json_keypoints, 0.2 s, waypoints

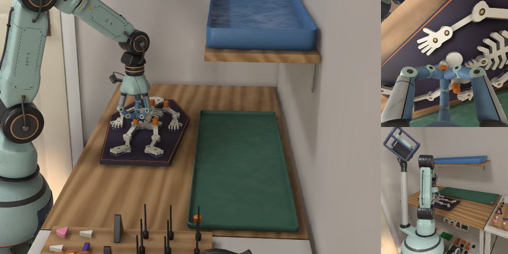R 296 185 51, 0 1 -100, 87 49 0, 0, tips 0 -9 130, 6 3 131, -6 4 131. Base. Camera 566 -1541 745, -5 92 -38, 100 6 1
{"arm": {"points": [296.0, 184.5, 170.7, 287.1, 180.3, 50.7, 304.5, 190.1, 50.7], "thumb": [0.0, -8.7, 130.4], "index": [6.0, 2.8, 130.7], "middle": [-6.5, 3.7, 130.6]}, "base": [0.0, 0.0, 0.000]}

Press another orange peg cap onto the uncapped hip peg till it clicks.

{"arm": {"points": [296.6, 184.1, 175.7, 286.8, 179.0, 55.8, 304.2, 188.8, 55.6], "thumb": [0.0, -6.7, 131.4], "index": [1.3, 0.5, 131.4], "middle": [-3.0, 1.9, 130.9]}, "base": [0.0, 0.1, 0.000]}
